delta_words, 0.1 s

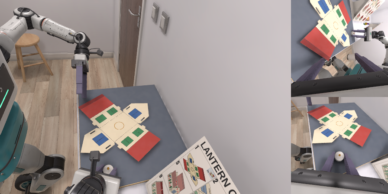R -54 649 301, 12 77 63, 98 0 -18, 36. L -221 568 611, 12 64 -76, 11 -77 -63, 128. Camera 679, 9 67 74, 99 -13 0

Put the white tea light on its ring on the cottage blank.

R up 5 close 5
